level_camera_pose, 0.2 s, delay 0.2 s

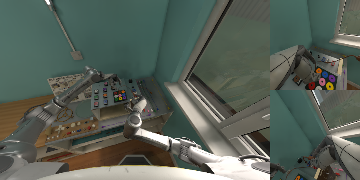R 1 517 392, -40 41 82, 89 -7 46, 1, tips 16 38 134, 18 61 136, 7 49 69, -11 46 61. L -137 533 508, 43 87 -23, -46 0 -89, 21, tips 14 -24 134, 16 -77 135, 7 -47 78, -11 -43 70. Base. Head 0 49. Camera 1636, 0 75 66, 100 0 0
R500629348460541582589493546001t500500500i500500500m500500500r500500500 L466633377543587477454500411021t500500500i500500500m500500500r500500500 B500500500 E500500

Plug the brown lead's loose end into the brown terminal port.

R496628348466525591591484539000t497509497i501492497 L469627369551580469471481406021m500499502r500500501 E499500
